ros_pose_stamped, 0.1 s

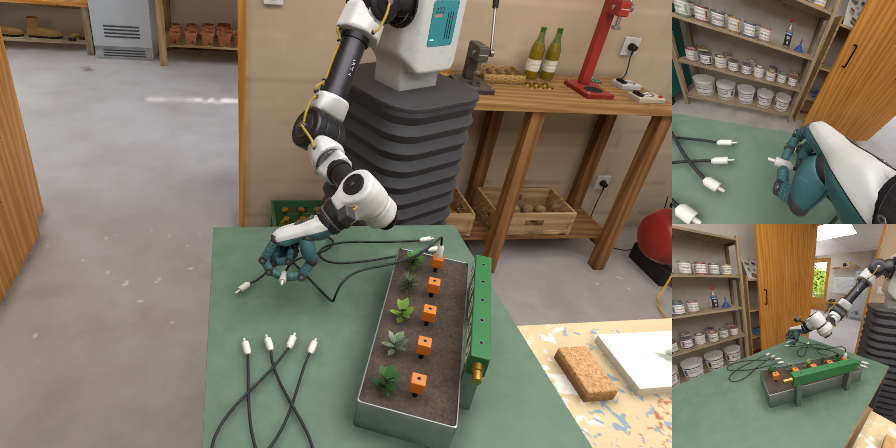R 363 -611 65, 19 -32 -93, -68 -72 11, 1, tips 18 35 106, 20 57 108, 7 45 63, -10 42 56, -22 41 51. Base. Camera 1024 -1020 701, -66 52 -54, 57 82 9
pose: {position: {x: 0.3632, y: -0.6108, z: 0.0652}, orientation: {x: 0.915, y: -0.355, z: 0.148, w: 0.119}}
gripper: {position: 0.0010}
thumb: {thumb_x: 0.0178, thumb_y: 0.0350, thumb_z: 0.1058}
index: {index_x: 0.0199, index_y: 0.0569, index_z: 0.1075}
middle: {middle_x: 0.0067, middle_y: 0.0451, middle_z: 0.0626}
ring: {ring_x: -0.0100, ring_y: 0.0424, ring_z: 0.0561}
little: {little_x: -0.0217, little_y: 0.0415, little_z: 0.0513}
base: {forward: 0.0000, left: 0.0000, turn_left: 0.000}

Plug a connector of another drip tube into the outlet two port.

pose: {position: {x: 0.3806, y: -0.5999, z: 0.0780}, orientation: {x: 0.953, y: -0.238, z: 0.135, w: 0.129}}
gripper: {position: 0.0000}
thumb: {thumb_x: 0.0189, thumb_y: 0.0434, thumb_z: 0.1018}
index: {index_x: 0.0204, index_y: 0.0478, index_z: 0.1030}
middle: {middle_x: 0.0067, middle_y: 0.0446, middle_z: 0.0630}
ring: {ring_x: -0.0101, ring_y: 0.0426, ring_z: 0.0557}
little: {little_x: -0.0210, little_y: 0.0406, little_z: 0.0520}
base: {forward: 0.0001, left: 0.0000, turn_left: 0.000}
